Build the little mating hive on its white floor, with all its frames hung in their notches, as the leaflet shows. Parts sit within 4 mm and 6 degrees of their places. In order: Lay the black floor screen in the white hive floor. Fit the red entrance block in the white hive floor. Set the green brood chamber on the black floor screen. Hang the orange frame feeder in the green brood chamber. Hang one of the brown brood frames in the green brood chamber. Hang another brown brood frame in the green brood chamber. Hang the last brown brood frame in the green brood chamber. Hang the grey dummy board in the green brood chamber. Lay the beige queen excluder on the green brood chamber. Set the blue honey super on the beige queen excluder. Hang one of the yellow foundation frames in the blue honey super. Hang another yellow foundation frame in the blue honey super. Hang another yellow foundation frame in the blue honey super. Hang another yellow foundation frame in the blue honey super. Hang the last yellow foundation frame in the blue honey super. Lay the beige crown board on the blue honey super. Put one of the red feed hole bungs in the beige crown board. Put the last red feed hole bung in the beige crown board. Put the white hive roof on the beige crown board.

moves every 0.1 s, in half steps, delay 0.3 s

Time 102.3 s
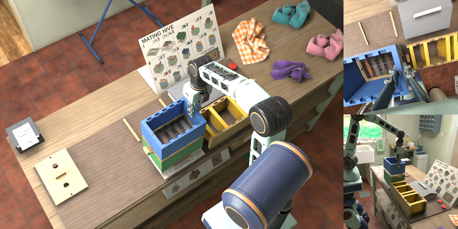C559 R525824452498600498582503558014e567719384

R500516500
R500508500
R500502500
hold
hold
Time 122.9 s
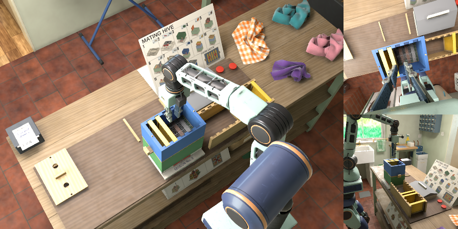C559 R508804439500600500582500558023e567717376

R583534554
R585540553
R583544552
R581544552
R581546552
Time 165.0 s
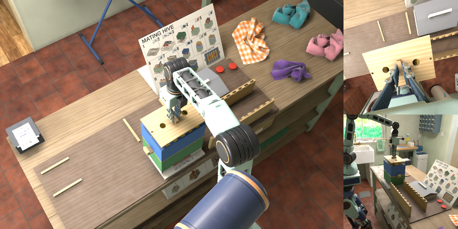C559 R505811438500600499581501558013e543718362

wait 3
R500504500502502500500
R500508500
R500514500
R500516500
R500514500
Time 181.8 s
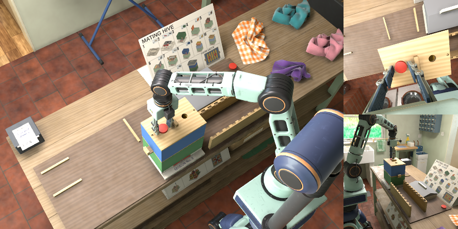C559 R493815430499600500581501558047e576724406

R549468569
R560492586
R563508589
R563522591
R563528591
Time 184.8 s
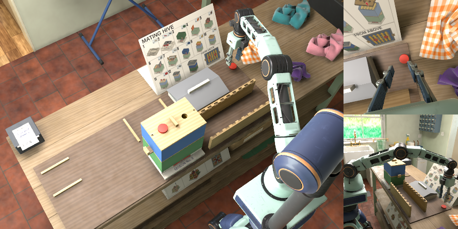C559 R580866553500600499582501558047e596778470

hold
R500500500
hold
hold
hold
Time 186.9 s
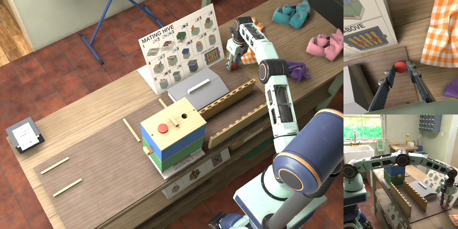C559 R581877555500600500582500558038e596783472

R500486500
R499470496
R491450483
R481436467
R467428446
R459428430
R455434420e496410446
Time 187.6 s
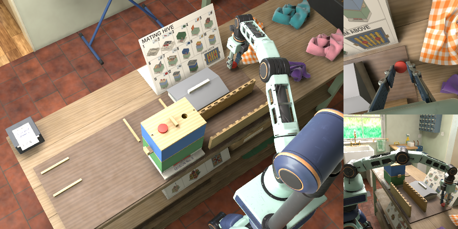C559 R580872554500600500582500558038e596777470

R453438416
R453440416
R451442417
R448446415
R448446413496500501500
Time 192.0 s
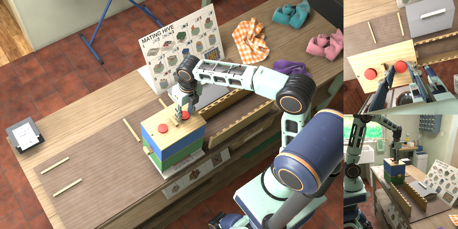C559 R514816445500600499581501558047e588720404

R500488500
R500474500
R500466500500506500500
R500462502500514500487
R503456508500522500500
R504452514500530500500
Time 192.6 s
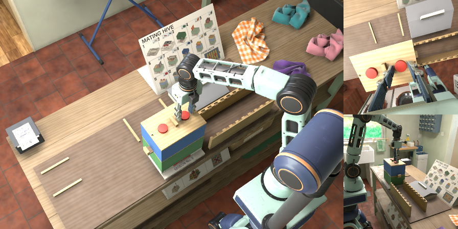C559 R515813445500600500582501558047e589720403

R508460523500536498500
R509474531500538498500
R510490541500540500500
R513500545500540500500
R514512550500538500500
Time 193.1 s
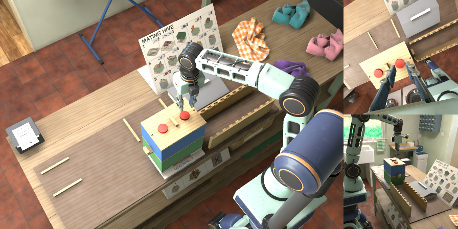C559 R516802449500600500594500535034e590720402

R515522554500538500500
R517530560500540500500
R520538562500540500500
R520546564500538500500
R521550568500538500500
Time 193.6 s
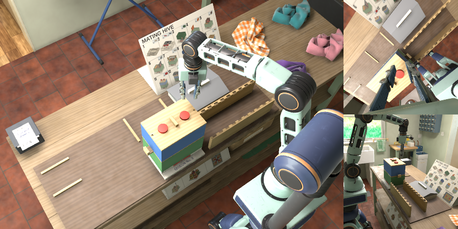C559 R520804462500600499600500498034e587722408

R519556572502538500500
R521560572502538500500
R521562572502538500500
R522562574502540500500
R522566574502540502500e488530552
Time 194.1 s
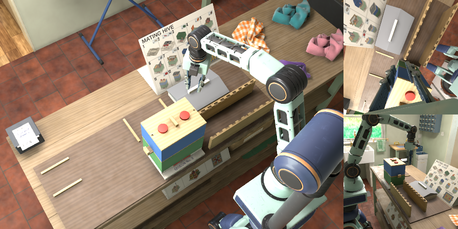C559 R525818481500600499593500462034e583727419

R521570572500538502500
R522572574502538500500
R519574570502536500500
R515572554502530502500
R512562541502522502500
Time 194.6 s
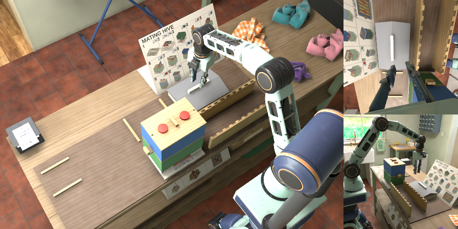C559 R532836500499600499573499431034e578736434

R505540519
R501524506502504500500
R500510500
hold
R500500498
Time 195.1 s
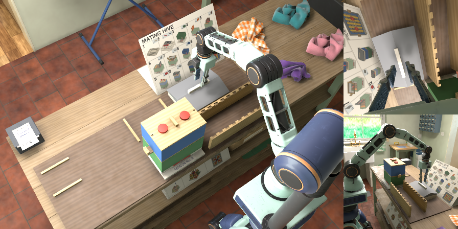C559 R535852511499600499557500418034e575744442

hold
hold
hold
hold
R498508500
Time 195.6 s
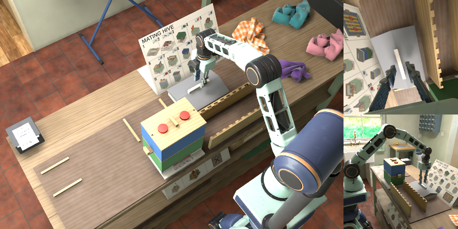C559 R535853511499600500557500418034e575744442

R496518501500498500500
R496528501
R496534501
R498530500
R500520500
R500512500
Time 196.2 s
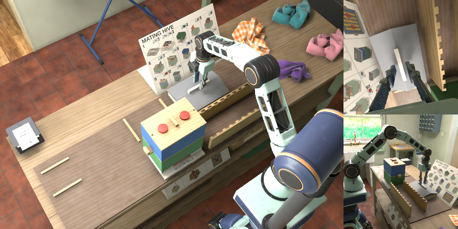C559 R534858511499600500557500418034e573746444

R500508500
hold
hold
R500500500502500500466
hold
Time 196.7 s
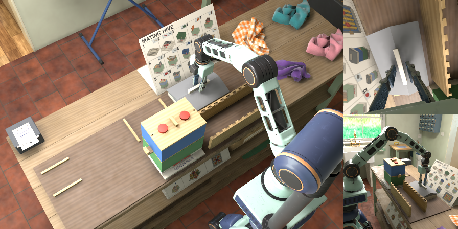C559 R534862511499600500557500418034e573748445

R500500500500500500500
hold
hold
hold
hold
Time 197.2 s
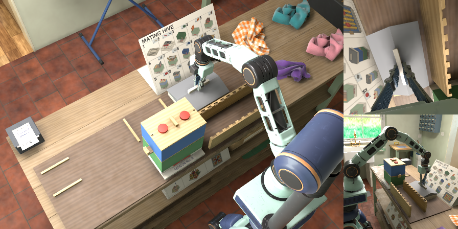C559 R534862511499600500557501418014e573748444

hold
R500486500
R500470500
R500438500
R500412500
R500394500
R500388498
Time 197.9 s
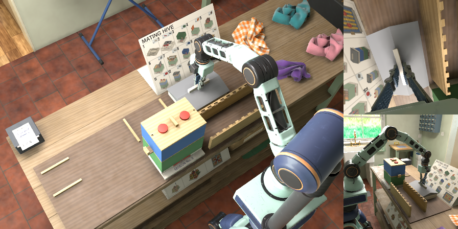C559 R534858511500600500557500418013e574745442

R500386500
R500386500
R500388500
R500386498500498500500
R497388492
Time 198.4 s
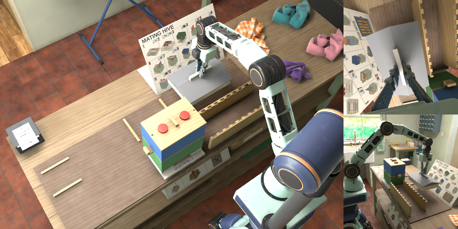C559 R534829511500600500557500418013e577738436

R493390483
R487398466
R480408447
R472426425
R466446410
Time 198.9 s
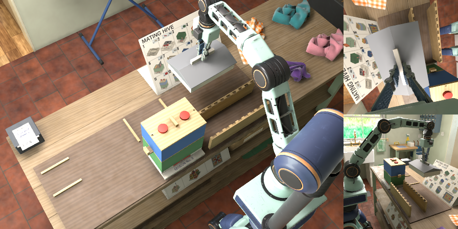C559 R533800509500600500558500418013e578735432

R463468403498500500500
R460482399
R460492399
R460494397
R460494397
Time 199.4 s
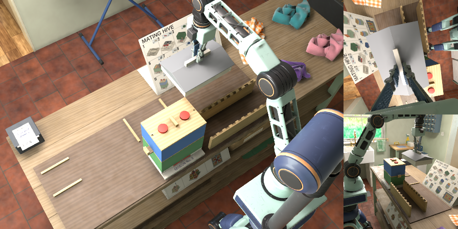C559 R525785490500600501558501418013e579728420

R460494399
R460498397
R460502399
R463510405
R467520418
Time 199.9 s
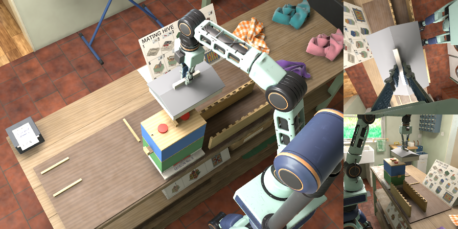C559 R512784459500600501558501418013e583721404

R479532445
R490538473
R497532492
R500518500
R502508500
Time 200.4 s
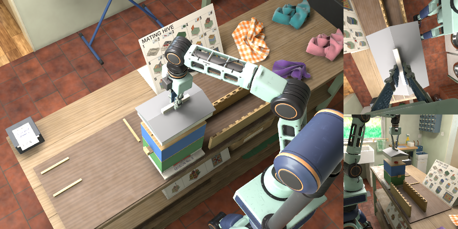C559 R504790438500600501558501418013e584720399

hold
hold
R500496502
hold
hold
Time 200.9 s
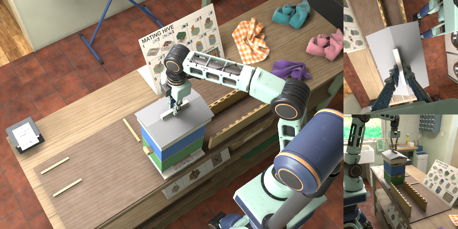C559 R504795438499600500558500418013e584720399

hold
R500502498
R500510498
R500520498
R502526500
R502526500
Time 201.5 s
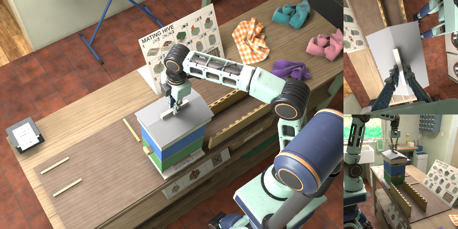C559 R504795438499600500558500418013e584720399

R502522500
R500514500
R500508500
R500502500
hold
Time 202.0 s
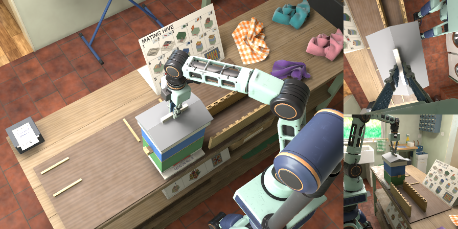C559 R504802438499600500558500418013e583720399

hold
R500500500498500500516
hold
hold
hold
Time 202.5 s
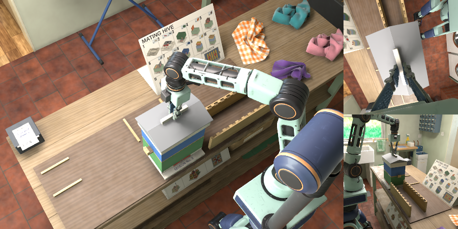C559 R504803438499600500558500418015e583721399

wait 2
R500494500
R500484500
R502464500
R504440497
R512422498
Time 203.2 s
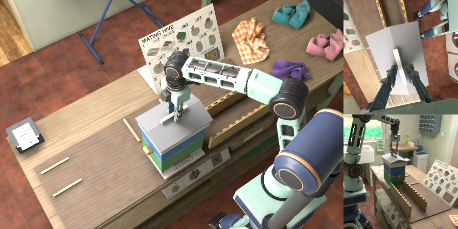C559 R504802438499600500558500418030e583721399

R524418498
R536430500
R542452499
R538476498
R528492498
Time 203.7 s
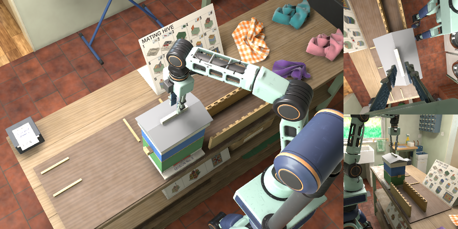C559 R507784437499600500558500418030e588719397

R518498499
R512500500
R508500501
hold
R502500500
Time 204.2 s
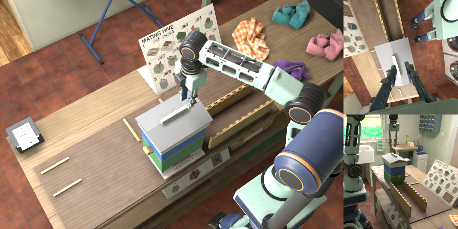C559 R515780437499600500558500418030e593718394

hold
hold
hold
hold
hold
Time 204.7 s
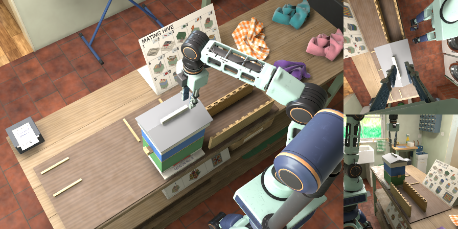C559 R516780437499600500558500418030e593718394

hold
hold
hold
hold
hold
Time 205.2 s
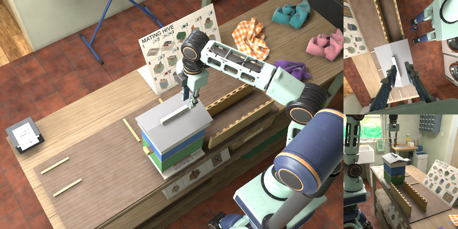C559 R516780437500600500558500418030e593718394

done
